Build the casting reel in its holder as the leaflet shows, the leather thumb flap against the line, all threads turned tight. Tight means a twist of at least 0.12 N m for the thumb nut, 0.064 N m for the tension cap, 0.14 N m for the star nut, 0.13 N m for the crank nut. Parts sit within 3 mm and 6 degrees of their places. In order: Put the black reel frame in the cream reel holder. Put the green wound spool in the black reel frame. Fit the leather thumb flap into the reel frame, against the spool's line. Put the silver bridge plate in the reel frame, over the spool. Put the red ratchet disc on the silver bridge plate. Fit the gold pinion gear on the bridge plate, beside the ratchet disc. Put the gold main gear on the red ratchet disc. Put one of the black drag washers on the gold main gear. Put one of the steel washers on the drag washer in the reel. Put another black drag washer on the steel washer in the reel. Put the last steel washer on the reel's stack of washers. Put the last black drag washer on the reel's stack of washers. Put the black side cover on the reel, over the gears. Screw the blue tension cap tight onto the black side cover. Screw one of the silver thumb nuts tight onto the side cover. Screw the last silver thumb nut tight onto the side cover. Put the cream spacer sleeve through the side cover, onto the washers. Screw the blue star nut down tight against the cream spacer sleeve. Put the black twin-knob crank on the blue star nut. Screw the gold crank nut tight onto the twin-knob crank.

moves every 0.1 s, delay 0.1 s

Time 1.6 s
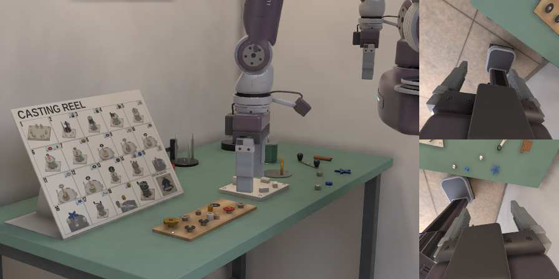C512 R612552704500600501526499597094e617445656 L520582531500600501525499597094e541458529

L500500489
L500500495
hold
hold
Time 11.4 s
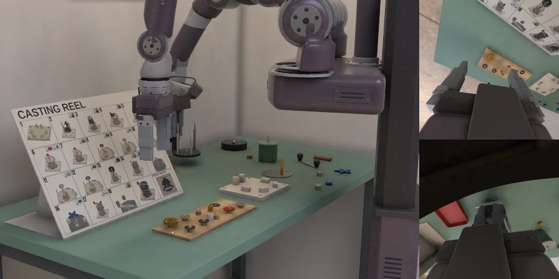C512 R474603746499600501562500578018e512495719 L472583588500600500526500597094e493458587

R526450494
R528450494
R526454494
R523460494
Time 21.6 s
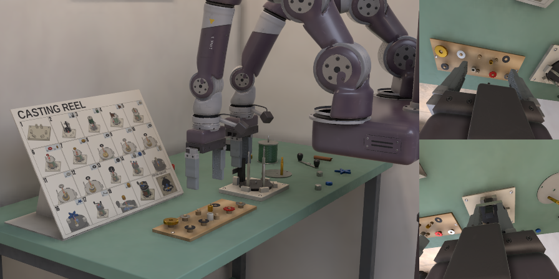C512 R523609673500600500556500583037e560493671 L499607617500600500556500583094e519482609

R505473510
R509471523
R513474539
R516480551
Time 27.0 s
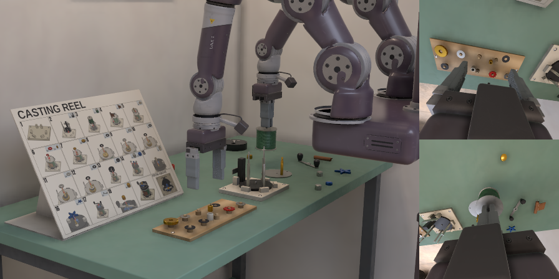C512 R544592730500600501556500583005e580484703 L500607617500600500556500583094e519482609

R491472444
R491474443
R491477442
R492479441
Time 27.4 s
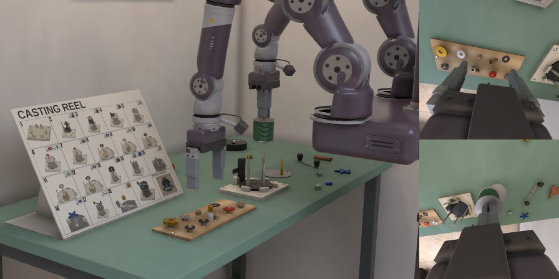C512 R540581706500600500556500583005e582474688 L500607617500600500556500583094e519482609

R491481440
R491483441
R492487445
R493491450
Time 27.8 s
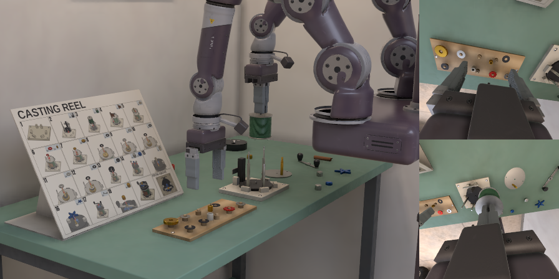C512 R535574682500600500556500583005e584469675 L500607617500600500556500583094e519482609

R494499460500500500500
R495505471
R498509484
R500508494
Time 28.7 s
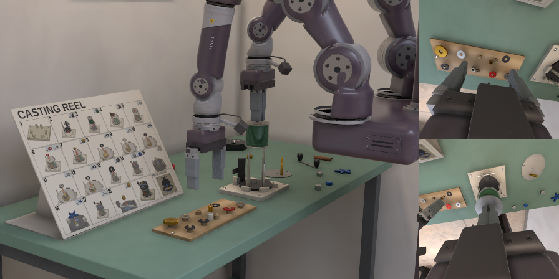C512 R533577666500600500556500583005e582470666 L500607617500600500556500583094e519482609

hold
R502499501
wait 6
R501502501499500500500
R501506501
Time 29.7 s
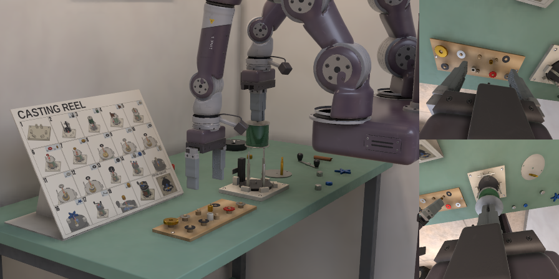C512 R533577666500600500556500583005e582470666 L500607617500600500556500583094e519482609

R501511501
R501515501
R501522501
R501528500
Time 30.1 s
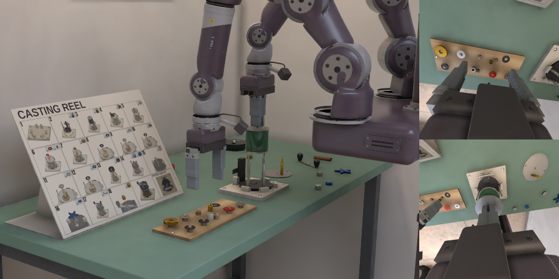C512 R533582667500600499556500583005e579473667 L500607617500600500556500583094e519482609

R501532500
R501531500
R502528500
R501523500
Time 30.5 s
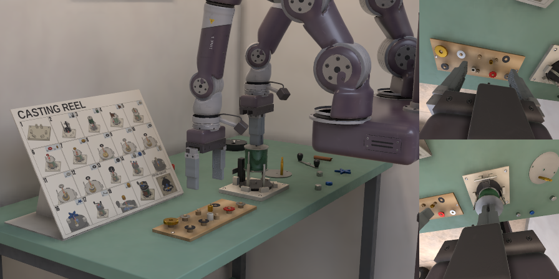C512 R532595667500600499556500583005e571480667 L499607617500600500556500583094e519482609

R502517500
R502510500
R501503500
hold
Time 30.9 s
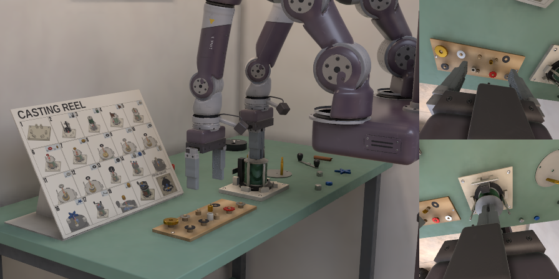C512 R532603667500600499556501583005e567485667 L499607617500600500556500583094e519482609

hold
R501499500500500500520
hold
hold
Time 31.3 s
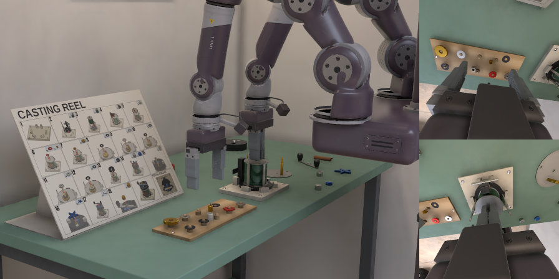C512 R532603667500600499556500583022e567486667 L500607617500600500556500583094e519482609

hold
R502497500
R502493500
R501485500
R501477500
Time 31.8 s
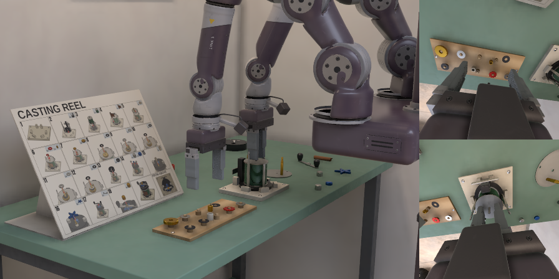C512 R532602667500600499556500583025e568485667 L499607617500600500556500583094e519482609

R501473500
R501475501
R501480501
R501487500
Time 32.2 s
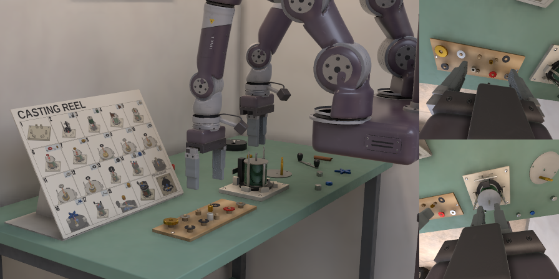C512 R532592667500600499556501583025e573478667 L500607617500600500556500583094e519482609

R501493500
hold
hold
R502499500
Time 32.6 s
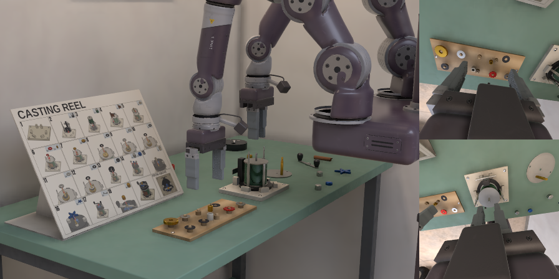C512 R532589667500600499556500583025e575476667 L499607617500600500556500583094e519482609

hold
B498496500
B494485500
B488471500
B483458500
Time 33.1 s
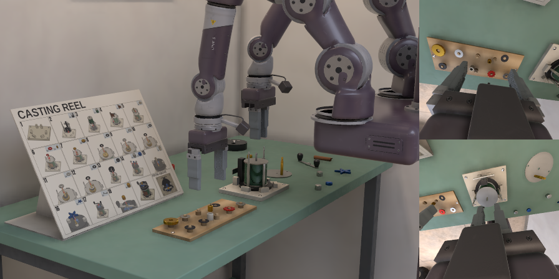C512 R535589668501600500556500583025e577476668 L502607618501600501556499583094e521482611

R506498504500500501500 B480451500
B479449500
B481456500
B486466500
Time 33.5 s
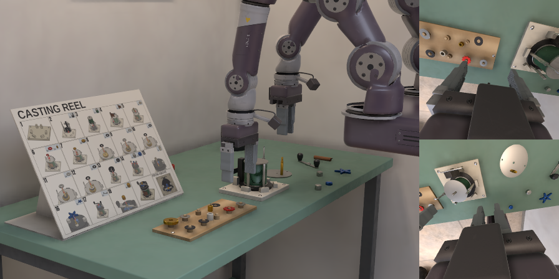C512 R555588682500600500556501583025e594476680 L522606632500600500556500583094e538482622

B493482500
hold
hold
hold
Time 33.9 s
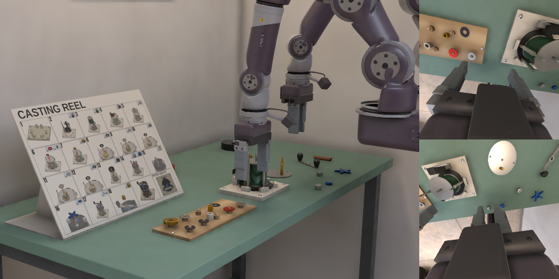C512 R560589685500600500556500583025e602476685 L527606635500600500556500583094e546482628

hold
hold
hold
hold
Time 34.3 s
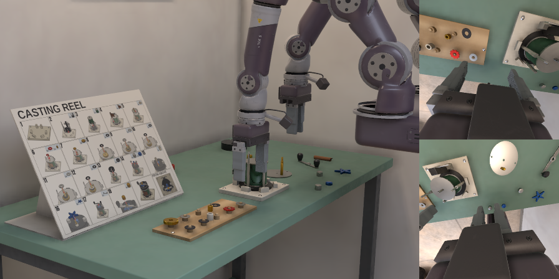C512 R560589685500600500556500583025e602476685 L527606635500600500556500583094e546482627

hold
hold
hold
R504501506
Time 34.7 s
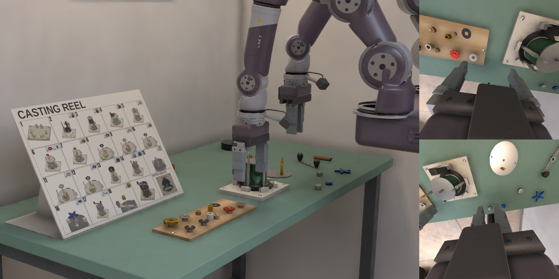C512 R560589685500600500556500583025e602476685 L527607635500600500556500583094e546482628

R506504514
R510508528
R514511539
R517514550
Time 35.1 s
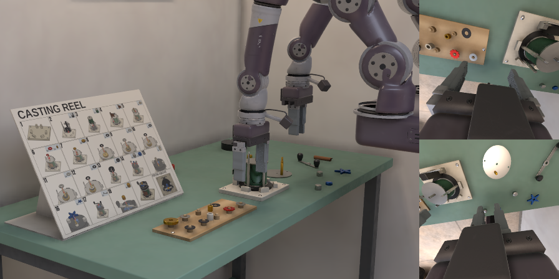C512 R562591693500600500556500583025e602477688 L527607635500600500556500583094e546482627

R519517556
R520518558
R520517558
R521517559
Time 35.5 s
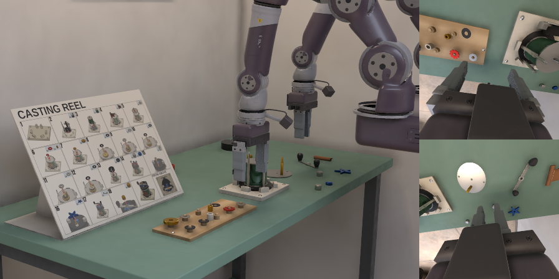C512 R570598716500600499556501583025e602480702 L527607635500600500556500583094e546482627

R520517559
R520517558
R520517559
R519517555
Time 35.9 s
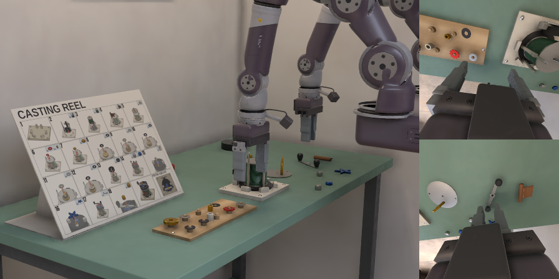C512 R578606740500600499556501583025e605487718 L527607635500600500556500583094e546482627

R517517548
R513518538
R509518527501500501500
R505515514
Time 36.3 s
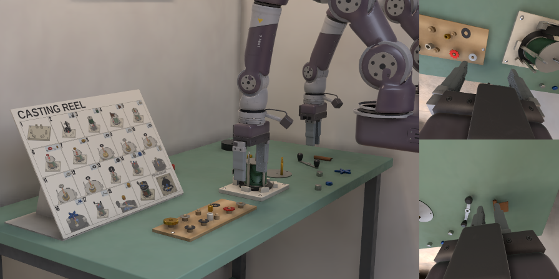C512 R584614758500600499556501583025e608495732 L527606635500600500556500583094e546482627

R502511505501500500500
R500505501
hold
hold
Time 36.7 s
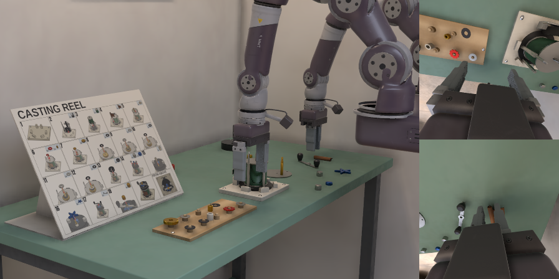C512 R585618761500600500556500583025e608500735 L527606635500600500556500583094e546482627

hold
hold
hold
R501499498
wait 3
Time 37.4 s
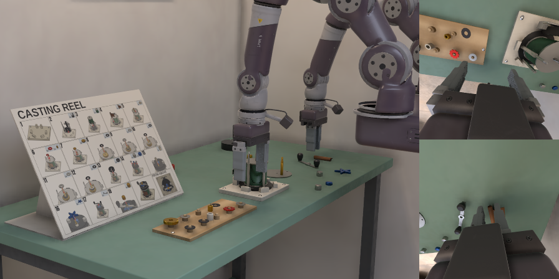C512 R585618761500600500556500583025e608500735 L527606635500600500556500583094e546482627

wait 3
R501504499
R502509499
R502514499
R501514500
R500512500
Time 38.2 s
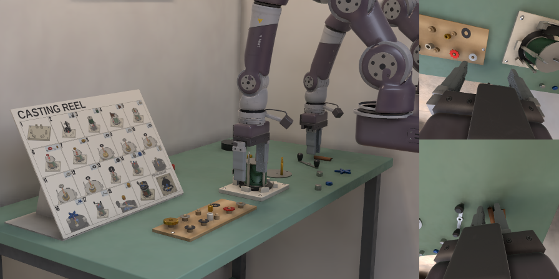C512 R585621761500600500556500583025e607503736 L527606635500600500556500583094e546482627

R501508500
R501504499
R501501499500501500503
hold
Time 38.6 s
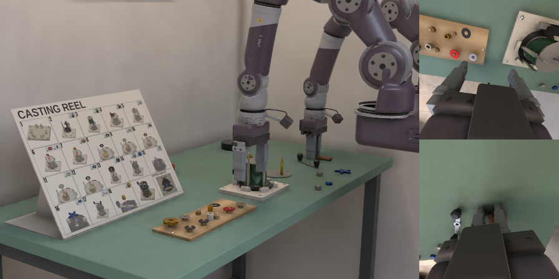C512 R585625761500600500556500583025e606506737 L527606635500600500556500583094e546482627

R501501500500500500482
hold
hold
R501501499500500500496
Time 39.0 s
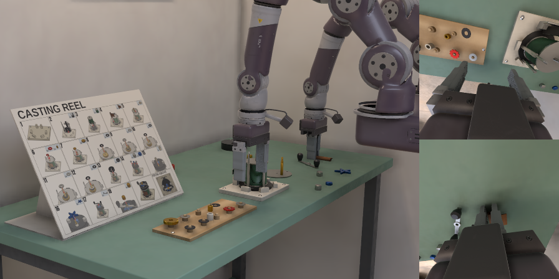C512 R585625761500600500556500583011e606506737 L527606635500600500556500583094e546482628

hold
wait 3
R500495498499502501500 L503497502501493500460
R500490495498505502500 L505495504503485499460
R498483486495511504500 L509492507505474497460
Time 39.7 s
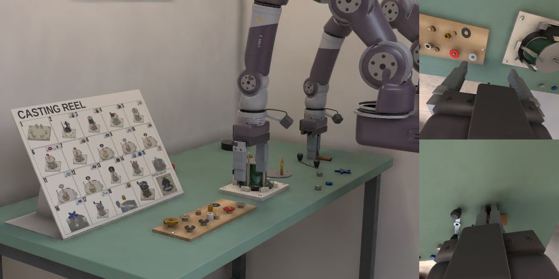C512 R585625761500600500557500582011e607506737 L527606635500600501553500585082e546482627

R496480474491518506500 L513489510506465495469
R493478461488523507500 L515487512506459494500
R491477452486526507500 L515487513506458493500
R490477447484526506500 L514487513506458491500
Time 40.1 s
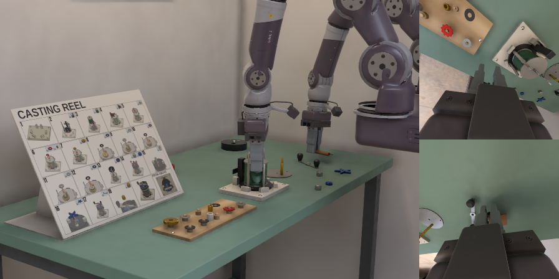C512 R583617751491599491574513566011e609498733 L532602640504600509508491599023e550478626

R490478447483526505500 L514487513506458490500
R490478447481526504500 L514486513505458489500
R490478446480526504500 L514486513505458487500
R491477447480525503500 L514487513504458486500
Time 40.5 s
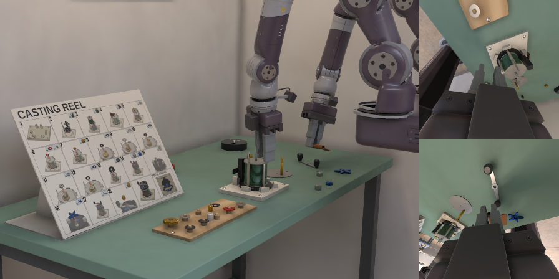C512 R579609730478594475591529529011e611491725 L537597645508598520448487585023e554475625

R491477447479525501500 L514486513504458485500
R491477448478524500500 L515486513503460485500
R491478449478522500500 L514486513502461483500
R492480454479519499500 L514487513502461482500
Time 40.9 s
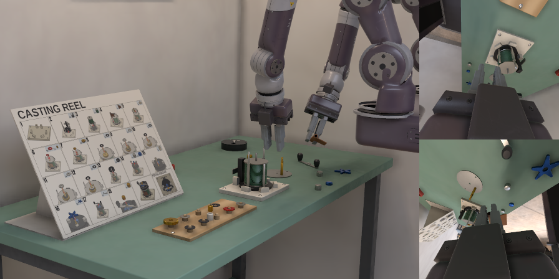C512 R575600708464584460593533486011e613486717 L543591651512594531408499539023e557471624

R493482459480517498500 L514487513502461481500
R495484466483514498500 L514486513501461480500
R496487473487510499500 L515486512501462478500
R498491481491506499500 L515486512500462477500
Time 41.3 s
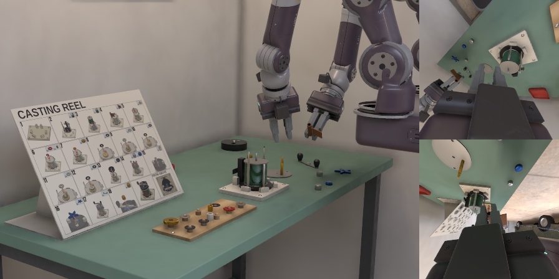C512 R572593691455573449587523455011e613484711 L548586656517589542405525484023e560469623

R499494488494504499500 L514486513500463476500
R500497495497502500500 L514485514499465476500e509496498
L515486514499465475500
L515487513498465473500
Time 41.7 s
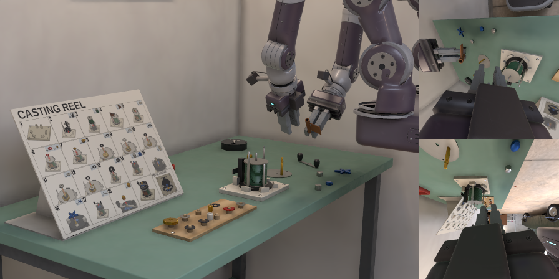C512 R571590686452569446583517448011e613484709 L554580662521583552440553440023e562466623

L514488513498466472500
L512490512498468472500
L512493513498469472500
L512497515498477478500
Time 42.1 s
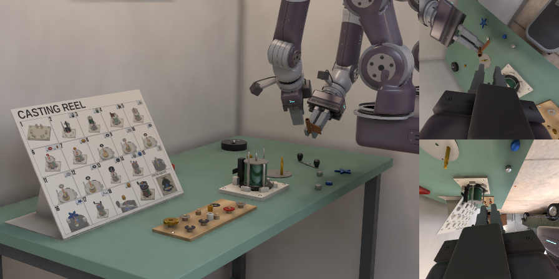C512 R571590686452569446583517448011e613484709 L560575668525576561499563422023e564466623

L513501516499486486500
L510504513500494494500
L506505508
L503503503
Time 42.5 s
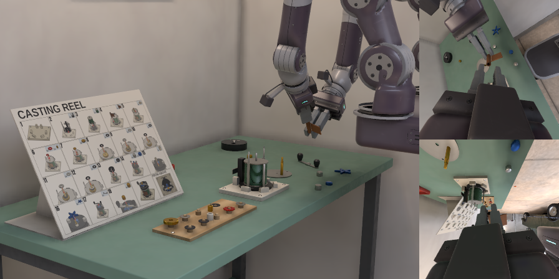C512 R571590686452569446583517448011e613484709 L564576674526571565531558425023e563468627

hold
Le508501497
hold
hold
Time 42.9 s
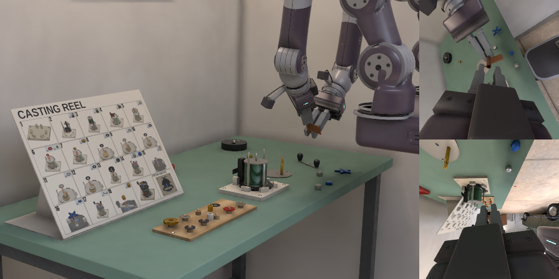C512 R571590686452569446583517448011e613484709 L565577675526571565531558425023e563468628

hold
hold
hold
L500502501500501500500
L499504504501502499500
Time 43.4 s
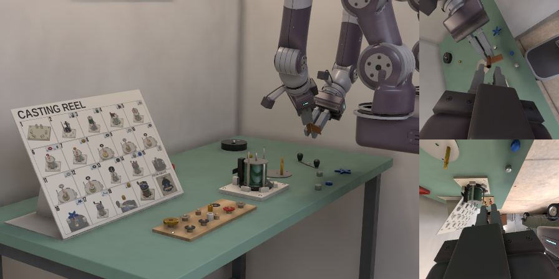C512 R571590686452569446583517448011e613484709 L564577675526571565531558425023e563468628

L500506506
L501507506
L502506505e498507506
L503504504e500505504
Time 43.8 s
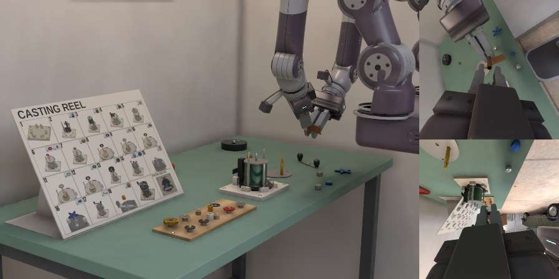C512 R571590686452569446583517448011e613484709 L564580678528570565530558425023e560471631

L503502503e500503503
Le500502501
hold
L500499499501500500485
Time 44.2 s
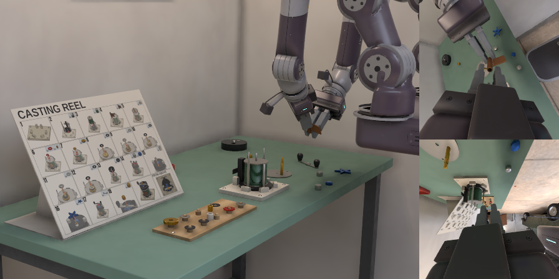C512 R571590686452569446583517448011e613484709 L565581679528570566530558425023e560473632

hold
L501499499500500500500
hold
L501499499500500500497
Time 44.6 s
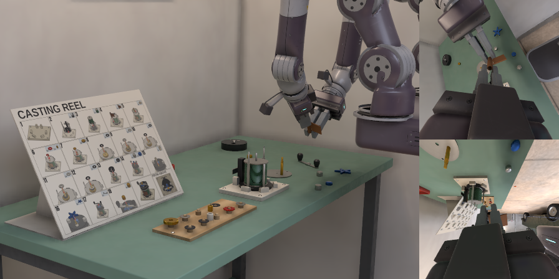C512 R571590686452569446584517448011e613484709 L565581679528570566530559425011e560473632

hold
hold
R501499499500500500512
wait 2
R501500500
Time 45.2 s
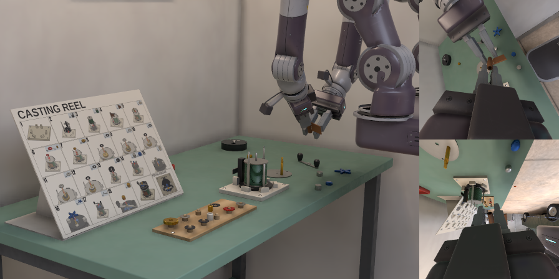C512 R571590686452569446584517448023e613484709 L565581679528570566530559425011e560473632

R503499502
R506498506
R510495513
R515491520
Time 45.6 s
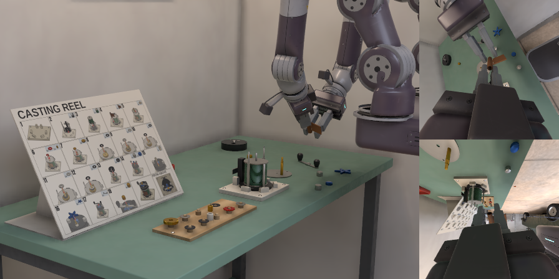C512 R572590687452569446584517448023e614484710 L564581679528570566530559425011e560473632

R519489525503499499500
R520490527508496498500
R520494526513493497500
R520497526517490496500
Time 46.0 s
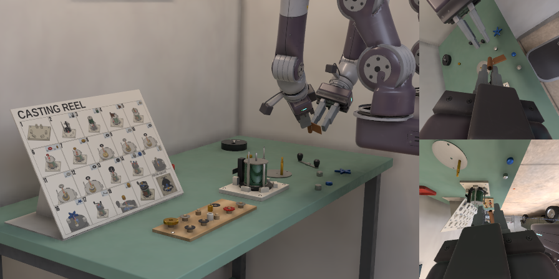C512 R579586697453571448585519450023e621479714 L565581679528570566530559425011e560473632

R520499526519488495500
R520500527520487494500
R520500527519487493500
R519500526518487492500
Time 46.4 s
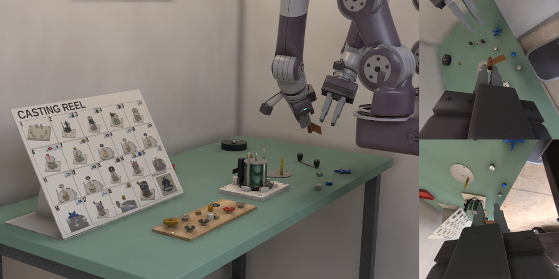C512 R587586708466586461592524470023e626473711 L565581679528570566530559425011e560473632

R519500527518486492500
R520500527517486491500
R520500526516486491500e498491499
R519499525516486490500e496492500 Le501500500
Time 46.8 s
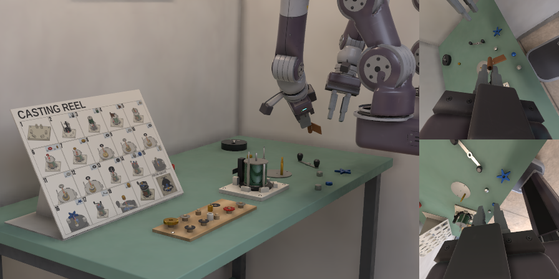C512 R595586720481596478598518494023e628469709 L565581679528570566530559425011e560473632

R517499524514487491500
R515499520512489492500 L501500499
R511498515509492494500
R507499509506495496500
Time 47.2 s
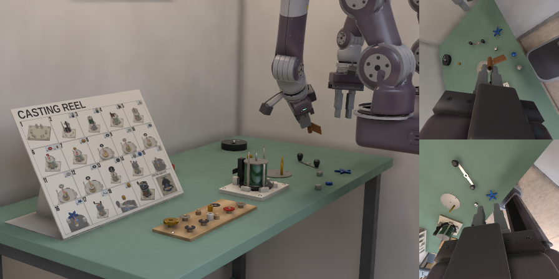C512 R602585729495600495599505514023e627467709 L565581679528570566530559425011e560473632

R505499505503497497500
hold
hold
hold
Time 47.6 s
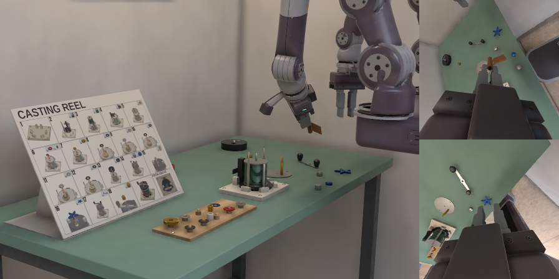C512 R603585732500600500598500519023e627466709 L565581679528570566530559425011e560473632

L500499498501505505500
L498500497502511511500
L495500495503519519500
L493501493504527526500
